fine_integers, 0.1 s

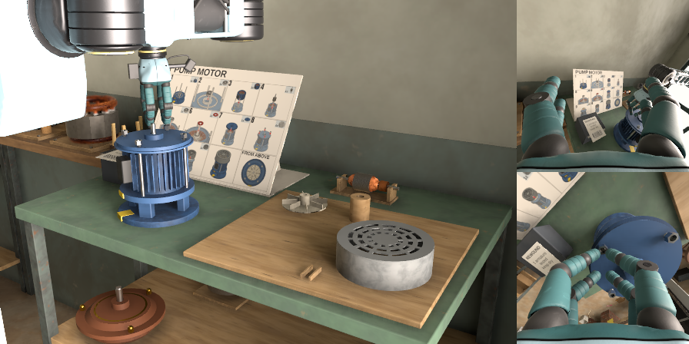R 450 46 196, 1 0 -100, -62 -79 0, 6, tips 18 -11 131, 19 11 131, -19 12 131, -19 -11 131. L 412 367 404, 80 -60 -7, -55 -77 32, 112, tips 19 66 131, 19 -66 131, -19 -66 131, -19 66 131. Base. Camera -441 -784 472, 80 51 -32, 54 -84 -1
45000,4648,19555,29669,-10291,99,645,1834,-1121,13127,1857,1144,13103,-1857,1157,13129,-1857,-1106,13117,41173,36678,40366,19001,-3116,15884,11170,1857,6612,13103,1857,-6615,13100,-1857,-6615,13101,-1857,6615,13100,0,0,0

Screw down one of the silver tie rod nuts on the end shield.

44600,3597,19492,31330,-744,-3,636,1842,-1120,13093,1857,1174,13113,-1857,1097,13099,-1857,-1115,13079,41175,36676,40357,19019,-3130,15889,11170,1857,6612,13103,1857,-6616,13100,-1857,-6616,13100,-1857,6616,13100,-6,10,2
